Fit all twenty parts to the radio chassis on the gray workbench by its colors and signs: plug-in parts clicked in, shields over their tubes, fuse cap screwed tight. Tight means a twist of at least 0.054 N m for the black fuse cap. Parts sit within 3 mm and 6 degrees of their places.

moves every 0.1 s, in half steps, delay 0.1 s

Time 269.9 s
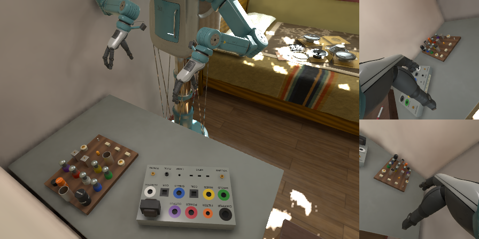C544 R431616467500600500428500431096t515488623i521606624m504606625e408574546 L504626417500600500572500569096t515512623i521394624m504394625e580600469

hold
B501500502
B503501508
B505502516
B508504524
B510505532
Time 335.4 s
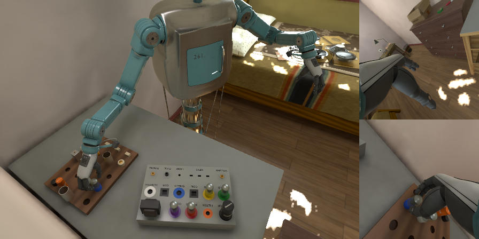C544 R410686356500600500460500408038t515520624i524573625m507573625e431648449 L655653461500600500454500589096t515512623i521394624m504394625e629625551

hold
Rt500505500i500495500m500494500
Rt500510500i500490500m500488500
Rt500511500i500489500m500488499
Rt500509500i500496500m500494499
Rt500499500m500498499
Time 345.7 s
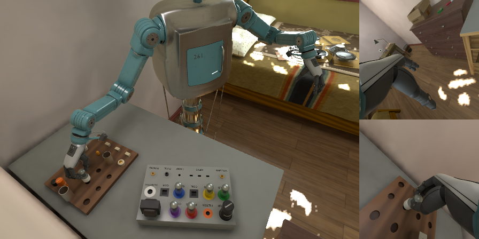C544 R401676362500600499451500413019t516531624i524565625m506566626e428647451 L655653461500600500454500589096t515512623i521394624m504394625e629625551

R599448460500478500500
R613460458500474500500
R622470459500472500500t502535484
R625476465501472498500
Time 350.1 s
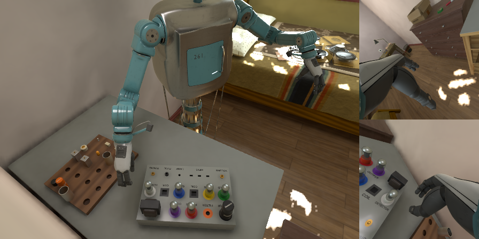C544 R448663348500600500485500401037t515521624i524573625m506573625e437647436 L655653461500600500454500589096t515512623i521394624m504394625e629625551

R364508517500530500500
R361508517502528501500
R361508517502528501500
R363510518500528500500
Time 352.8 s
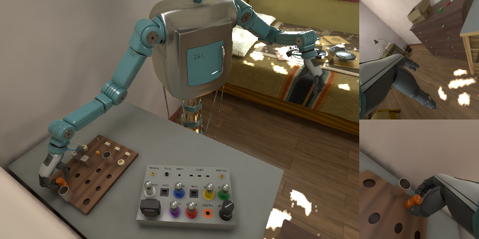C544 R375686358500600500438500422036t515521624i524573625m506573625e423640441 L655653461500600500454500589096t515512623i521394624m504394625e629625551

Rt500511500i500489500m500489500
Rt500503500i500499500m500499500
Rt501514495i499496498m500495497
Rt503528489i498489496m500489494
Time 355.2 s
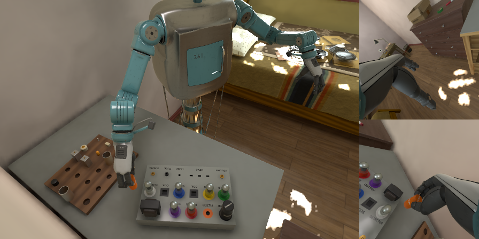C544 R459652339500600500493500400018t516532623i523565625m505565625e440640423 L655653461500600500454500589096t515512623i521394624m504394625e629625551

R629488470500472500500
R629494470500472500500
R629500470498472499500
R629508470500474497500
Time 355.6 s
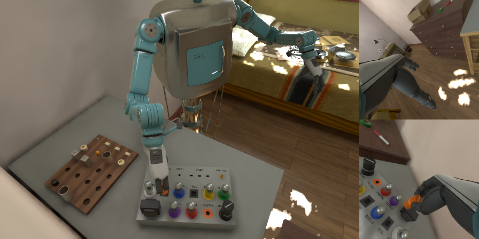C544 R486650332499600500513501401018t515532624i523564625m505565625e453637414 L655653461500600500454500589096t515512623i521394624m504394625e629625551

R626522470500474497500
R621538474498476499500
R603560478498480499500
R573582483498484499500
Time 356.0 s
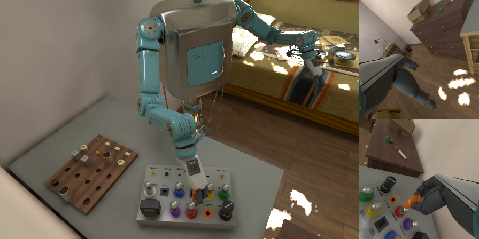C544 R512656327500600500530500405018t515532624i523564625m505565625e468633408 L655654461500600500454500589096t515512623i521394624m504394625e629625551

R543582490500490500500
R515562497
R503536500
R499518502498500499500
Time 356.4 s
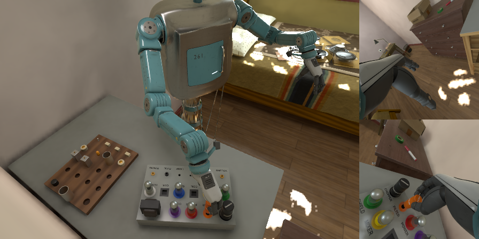C544 R520670325499600501536501407018t515532624i523564625m505565625e475632408 L655654461500600500454500589096t515512623i521394624m504394625e629625551

hold
R498502499t502533485
hold
hold
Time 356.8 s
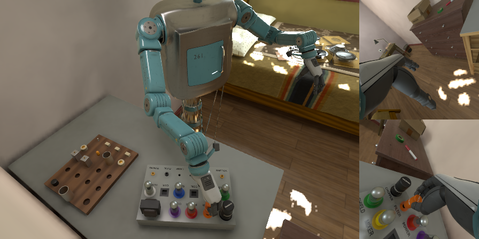C544 R520672325500600500536500407018t515532624i523564625m505565625e475633409 L655654461500600500454500589096t515512623i521394624m504394625e629625551

hold
hold
R500506500
R500516500
R500524500
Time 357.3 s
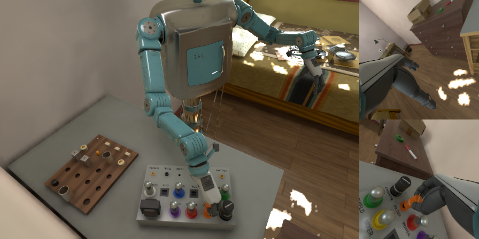C544 R520673325500600500536500407018t515532624i523564625m505565625e475633409 L655654461500600500454500589096t515512623i521394624m504394625e629625551

R500528500
R500532503
R499534504
R497540508
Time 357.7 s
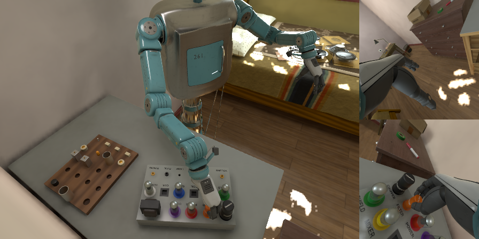C544 R520677325500600499536499407018t514532624i523564625m505565625e475634410 L655653462500600500454500589096t515512623i521394624m504394625e629625551

R494552508
R495550506t505534484i498484494m500483493
R495546506
hold
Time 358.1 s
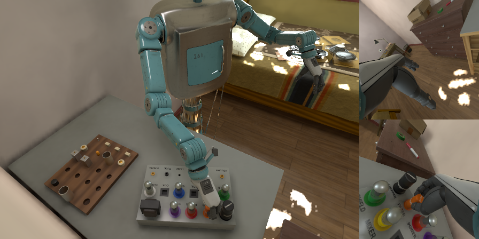C544 R520679325501600497536497407017t515531623i523563624m505564624e475635410 L655654462500600500454500589096t515512623i521394624m504394625e629625551

hold
R498518503t502518494i499492498m501491497
R497498500t500500501i500499500m500499500
R498494499t500499500i500501500m500501500
R499494502t500499500i500501500
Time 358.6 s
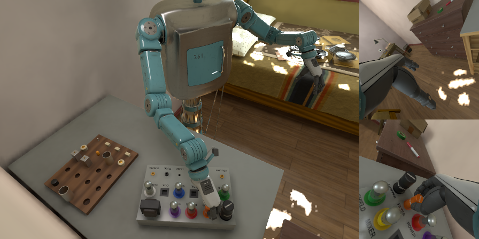C544 R520679325500600499536500407020t515529624i524564624m505565624e475635410 L655654461500600500454500589096t515512623i521394624m504394625e629626551

R499494502t500499499i500502500m500502500
R498492499t500498500i499502500m500502500
R498476499t500490500i500510500m500509500
R494456501t500489500i500514500m501511500
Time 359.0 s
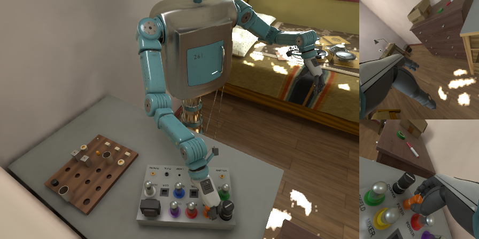C544 R520677325500600500536500407025t515527624i523567625m505568625e475634410 L655653461500600500454500589096t515512623i521394624m504394625e629625551

R472444507500502500500i500510500m501507500
R442444514500506500500t500496500i500503500
R411458525501508498500i500498500
R389474533501510498500
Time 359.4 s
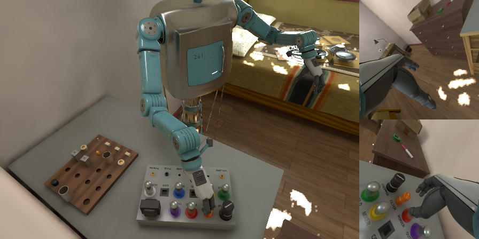C544 R512666327500600499534499406045t515517624i523578625m506577625e470635410 L655654461500600500454500589096t515512623i521394624m504394625e629625551

R380488539502512501500i500498501
R379496543502512501500
R381502547502512501500
R383504551500512500500
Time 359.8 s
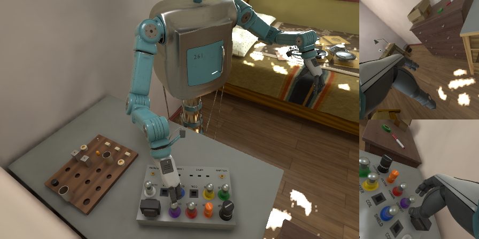C544 R487663335500600500526500403044t515517624i523576626m506577625e453640417 L655653461500600500454500589096t515512623i521394624m504394625e629625551

R385502555500512500500
R387502559502512501500
R390502565503512500500
R392504569503512500500
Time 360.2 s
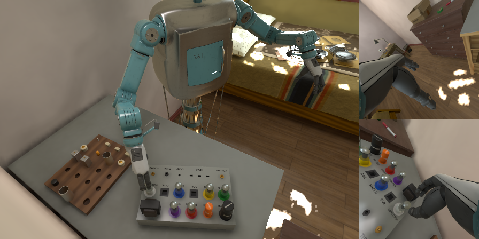C544 R460664349501600500516500401044t515517624i523576626m506577625e432644435 L655653461500600500454500589096t515512623i521394624m504394625e629625551

R395502571502512501500
R397502575502512501500
R399504579502512501500
R404506583502512501500
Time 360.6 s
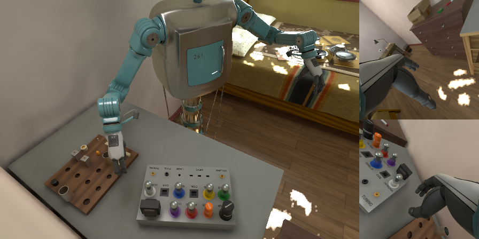C544 R440664363501600500509500400044t515517624i523576626m506577625e424644449 L655653461500600500454500589096t515512623i521394624m504394625e629626551

R407512585502512501500e493502595
R412520586502510501500e503502595
R424534580502510501500
R439546567500508500500
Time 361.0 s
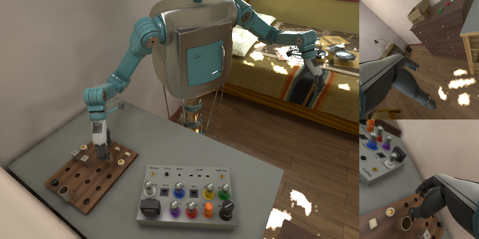C544 R421667380500600500501500400044t515517624i523576626m506577625e422644469 L655653461500600500454500589096t515512623i521394624m504394625e629625551

R464546540
R485538516502502501500
R499522502
R500510500
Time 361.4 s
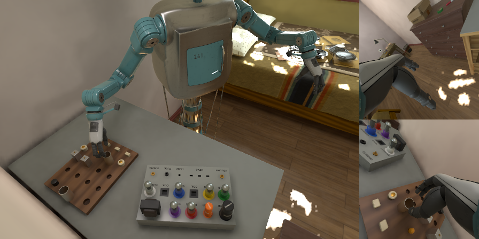C544 R415675388500600500498500400044t515517624i523576626m506577625e424644480 L655654461500600500454500589096t515512623i521394624m504394625e629625551

hold
hold
hold
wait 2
R501528498
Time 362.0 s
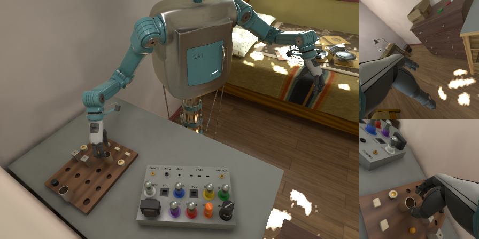C544 R415676388500600501498501400044t515517624i523576626m506577625e425645480 L655653461500600500454500589096t515512623i521394624m504394625e629625551

R503552500
R503550500498500499500
R502534501
R500518500
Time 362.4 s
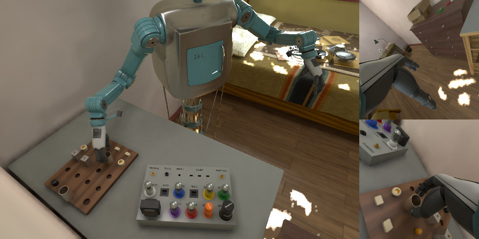C544 R415685388501600500498500400044t515517624i523576626m506577625e427646481 L655653461500600500454500589096t515512623i521394624m504394625e629625551

hold
hold
hold
Rt500505501i500494500m501496501
hold
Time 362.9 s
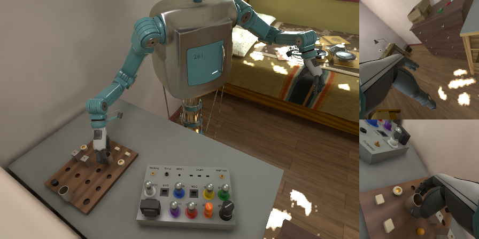C544 R415686388501600500498500400044t515517624i523576626m506576625e428647481 L655653461500600500454500589096t515512623i521394624m504394625e629625551

Rt500504500i500494499m500496500
Rt500505500m500495500
Rt501509498i500495499m500495499
Rt502520495i499490498m500491497
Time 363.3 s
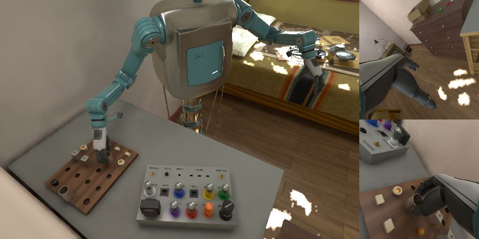C544 R415686388501600500498500400032t515523625i523569625m506571625e428647481 L655653461500600500454500589096t515512623i521394624m504394625e629625551

Rt502525492i499487497m499489496
Rt501520494i499489497m499491496
R501488498t501518495i499488497m500491497
R502468497t502516496i498489498
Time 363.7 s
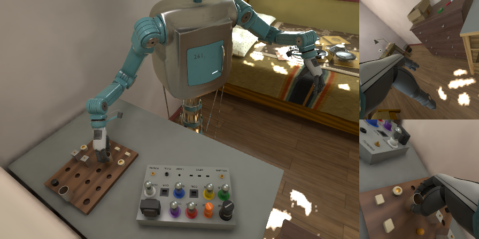C544 R415686388501600500498500400028t515526624i524568625m506570625e428647481 L655653461500600500454500589096t515512623i521394624m504394625e629625551

R515444484500498500500t502514497i498491498m500493498
R535424461500494500500t502512497i499492498m500494498
R555422441500488500500t501510498i499494499m500496499
R570432428500486500500t501509498i499495499m500497499
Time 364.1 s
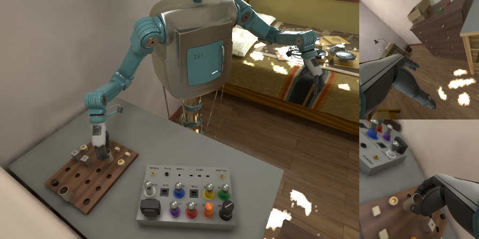C544 R420673382500600500501500400029t515525624i524568625m506569625e425645477 L655653462500600500454500589096t515512623i521394624m504394625e629625551

R581444421500486500500t501508499
R589452420500484500500t501507499i499495499m500498500
R595460422500482500500t501506499i500496499
R600468425500482500500t501506499e519490399
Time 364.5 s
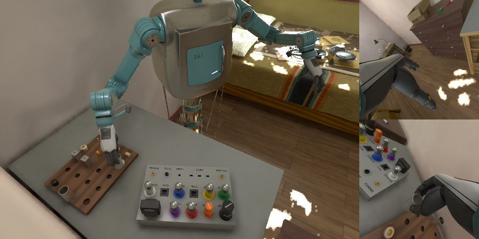C544 R437662366500600500512500401030t515524625i524568626m506570625e421643457 L655653461500600500454500589096t515512623i521394624m504394625e629625551

R605472432500482497500t501505499
R609476437500482497500t501504499i499497499m500498499
R612478442498482499500m500499499
R616480450498482499500
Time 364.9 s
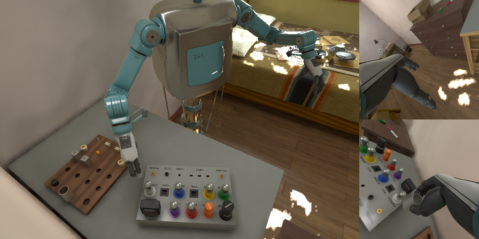C544 R460656352500600501525501403030t515523624i524568625m507570625e427641436 L655653461500600500454500589096t515512623i521394624m504394625e629625551

R620482455498482499500t501508498i499495499m500498499
R622482462498482499500t501512498i499493499m500495499
R624482469498480499500t501515497i499492498m500494499
R627482476498480499500t502515497i499491498
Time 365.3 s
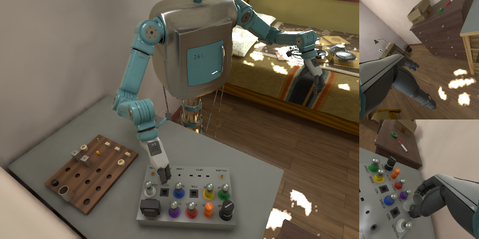C544 R485652343500600500537500407029t515524624i524568625m507570625e439638420 L655653461500600500454500589096t515512623i521394624m504394625e629625551

R626484483500482500500t502513497i499492498
R627484489500482500500t501510498i499494499m500496499
R626490496498482499500t501508498i499495499m500497499
R629496503500484497500t501506499m500498499
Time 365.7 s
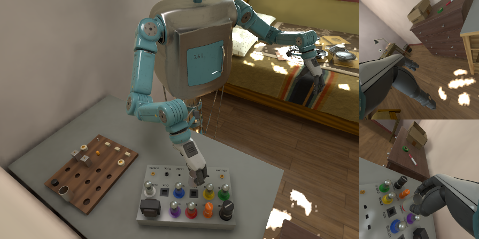C544 R512649339499600501549501413029t515525624i524568626m507570625e457634410 L655653461500600500454500589096t515512623i521394624m504394625e629625551

R618510507500484497500t501505499i500496499m500499499
R600528508498486499500t501504499
R570538508t501505499
R535538504500496500500t501507499i499495499m500497500
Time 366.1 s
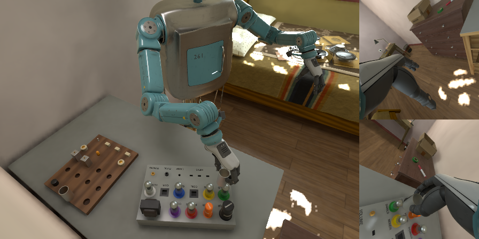C544 R536654341500600500558500419030t515523624i524568625m507570625e474632408 L655654461500600500454500589096t515512623i521394624m504394625e629625551

R509528502t501511498i499494498m500496499
R500516500t501512498i499493498
Rt501511498
Rt501510498i499494499
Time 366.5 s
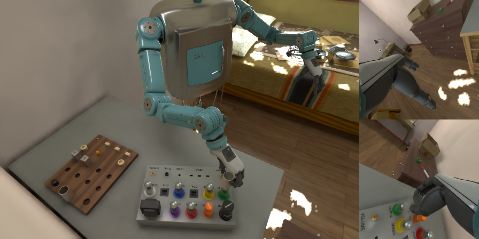C544 R537657341500600500559500419029t515524624i524568625m507569625e475633408 L655653461500600500454500589096t515512623i521394624m504394625e629625551

Rt501509498m500497499
Rt501508499i499495499
Rt501507499m500498500
Rt501506499
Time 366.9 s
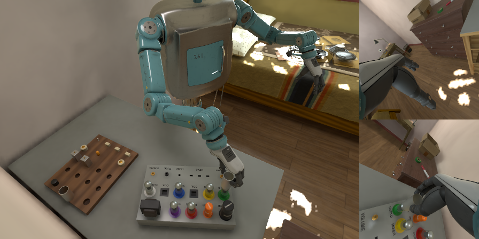C544 R537657341500600500559500419030t515524625i524568625m507569625e475633409 L655654461500600500454500589096t515512623i521394624m504394625e629625551

Ri499496499m500499500
Rt501505499i499497499
Rt501504499
R500502500t501503499i500498499m500500499
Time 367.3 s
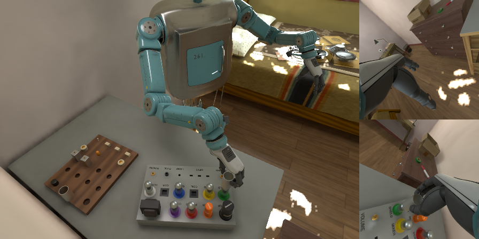C544 R537657341500600500559500419030t515524625i524568625m507570625e475633409 L655654461500600500454500589096t515512623i521394624m504394625e629625551

R500512500500500497500t501505499i500497499m500499499
R499522502t501508498i500495499m500497499
R500532500t501513497i499493499m500495499
R500538500501500498500t501518496i498490498m499493498
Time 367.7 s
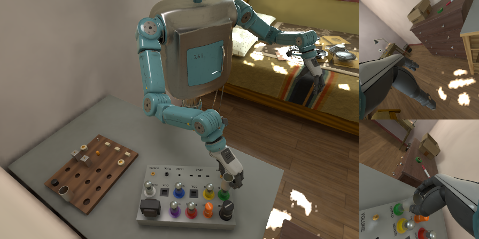C544 R537661341501600500559500419030t516524624i524568625m507570625e474634409 L655653461500600500454500589096t515512623i521394624m504394625e629625551

R502544501
R500546500t502515496
R500544500t502513497i499492498m500494499
R500542500t502510498i499493498m501496499
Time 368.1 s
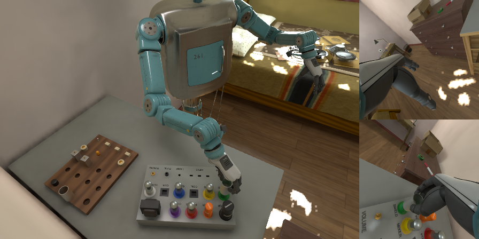C544 R537670341502600501559500419029t515525624i523568625m506569625e474636412 L655653461500600500454500589096t515512623i521394624m504394625e629625551

R500536500t501509498
R500526500t501508498i499494498m500497499
R500516500t500507499i500495499m500498499
R500510500
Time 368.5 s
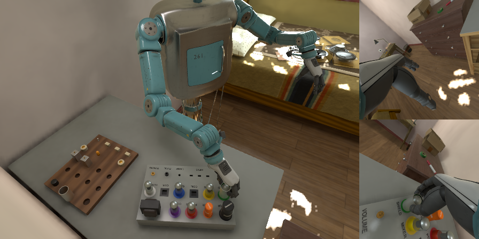C544 R537677341502600501559500419030t516524624i523568625m506569625e474638413 L655653461500600500454500589096t515512623i521394624m504394625e629625551

R500506500t501510498i499494499m500497499
hold
hold
Rt501505499i500497499m500498499
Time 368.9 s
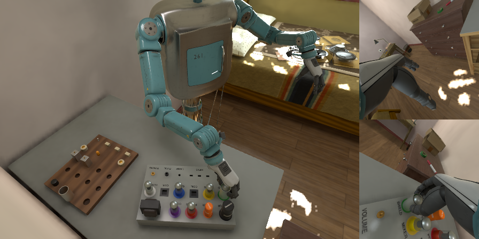C544 R537677341502600501559500419029t515524624i524568625m506569625e474638414 L655653461500600500454500589096t515512623i521394624m504394625e629625551

Rt500499500i501500500m501500500
Rt500499500i500501500m500501500
Rt500498500i500502500m500502500
Rt500498500i500502500m500503500
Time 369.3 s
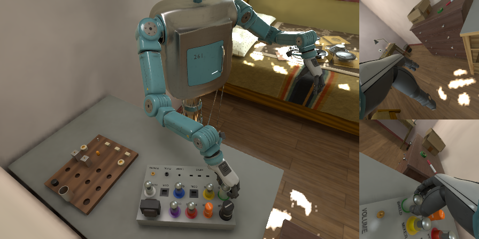C544 R537678341502600501559500419033t515522624i524569625m507571625e474638414 L655654461500600500454500589096t515512623i521394624m504394625e629625551

Rt500497500i500503500m500503500
Rt500495500i500506500m500505500
Rt500496500
Ri500504500
hold
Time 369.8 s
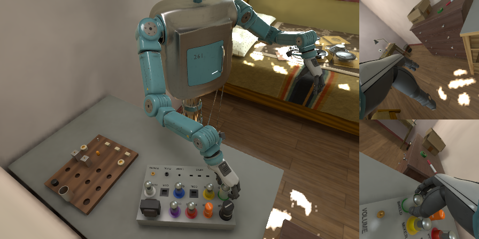C544 R537678341502600501559500419042t515518624i524575625m507576625e474638414 L655653461500600500454500589096t515512623i521394624m504394625e629625551

R500488500
R500464500
R490434500500502500500
R474404501500506500500
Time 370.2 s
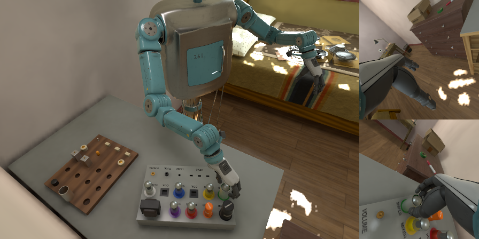C544 R537675341502600501559500419044t515517624i524576625m507576625e474638413 L655654461500600500454500589096t515512623i521394624m504394625e629625551

R449392501500512500500
R422400503500518500500
R401418505502522501500
R385436505502524501500
